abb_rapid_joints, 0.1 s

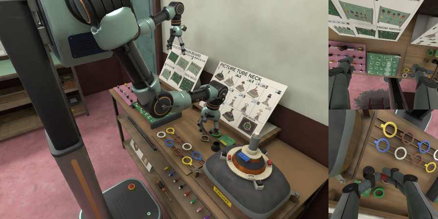R joints 15 1 69 5 -88 -114, 473 -231 130, -9 7 -99, -39 92 10, 8, tips 0 -14 145, 12 6 146, -12 15 146. L joints 53 0 55 0 -108 90, 657 238 395, 0 0 -100, 0 -100 0, 126, tips 0 75 145, 12 -74 147, -12 -74 147. Torso joints 883. Base. Camera -95 -715 760, 46 69 -56, 81 -58 -4
T_ROB_R: MoveAbsJ [14.7,1.2,68.7,5.3,-88.4,-113.9], vmax, fine, tool0;
T_ROB_R: g_MoveTo 7.7;
T_ROB_R: Set_thumb [0.0,-14.3,144.9];
T_ROB_R: Set_index [11.5,5.8,145.8];
T_ROB_R: Set_middle [-11.5,15.1,146.1];
T_ROB_L: MoveAbsJ [52.9,0.0,55.0,-0.1,-107.8,90.0], vmax, fine, tool0;
T_ROB_L: g_MoveTo 126.1;
T_ROB_L: Set_thumb [0.0,75.1,145.4];
T_ROB_L: Set_index [11.5,-74.1,146.5];
T_ROB_L: Set_middle [-11.5,-74.1,146.5];
Set_torso [883.5];
Set_base [0.0,0.0,0.0];

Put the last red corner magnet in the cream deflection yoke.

T_ROB_R: MoveAbsJ [14.7,1.2,68.7,5.2,-88.4,-113.8], vmax, fine, tool0;
T_ROB_R: g_MoveTo 0.0;
T_ROB_R: Set_thumb [0.0,-11.4,143.8];
T_ROB_R: Set_index [11.5,6.1,145.7];
T_ROB_R: Set_middle [-11.5,10.5,144.5];
T_ROB_L: MoveAbsJ [52.9,0.0,54.9,0.0,-107.7,90.0], vmax, fine, tool0;
Set_base [-1.5,0.9,0.0];
